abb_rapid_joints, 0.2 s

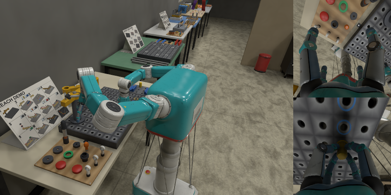R joints 81 13 -71 94 -103 93 124, 366 48 33, 0 1 -100, -87 50 0, 22, tips 0 -17 123, 17 0 123, 0 18 123, -18 0 123. L joints 105 107 -83 122 -66 96 37, 332 419 240, 1 0 -100, 100 0 1, 126, tips 0 73 123, 73 0 123, 0 -73 123, -73 0 123. Torso joints 380. Base. Camera -312 1070 868, 39 -77 -50, -87 -48 7
T_ROB_R: MoveAbsJ [81.1,13.5,-70.5,93.6,-102.6,92.9,123.7], vmax, fine, tool0;
T_ROB_R: g_MoveTo 21.9;
T_ROB_R: Set_thumb [0.0,-17.3,122.9];
T_ROB_R: Set_index [17.2,0.0,122.8];
T_ROB_R: Set_middle [0.0,17.9,123.0];
T_ROB_R: Set_ring [-18.2,0.0,123.0];
T_ROB_L: MoveAbsJ [104.5,106.9,-82.6,121.6,-65.7,95.5,36.7], vmax, fine, tool0;
T_ROB_L: g_MoveTo 126.1;
T_ROB_L: Set_thumb [0.0,72.7,123.1];
T_ROB_L: Set_index [72.8,0.0,123.1];
T_ROB_L: Set_middle [0.0,-72.8,123.1];
T_ROB_L: Set_ring [-72.8,0.0,123.1];
Set_torso [379.9];
Set_base [0.0,0.0,0.0];

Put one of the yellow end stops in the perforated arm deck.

T_ROB_R: MoveAbsJ [81.1,13.6,-70.5,93.6,-102.5,93.0,123.7], vmax, fine, tool0;
T_ROB_R: g_MoveTo 27.9;
T_ROB_R: Set_thumb [0.0,-21.3,122.9];
T_ROB_R: Set_index [21.2,0.0,122.8];
T_ROB_R: Set_middle [0.0,21.0,123.0];
T_ROB_R: Set_ring [-20.3,0.0,122.9];
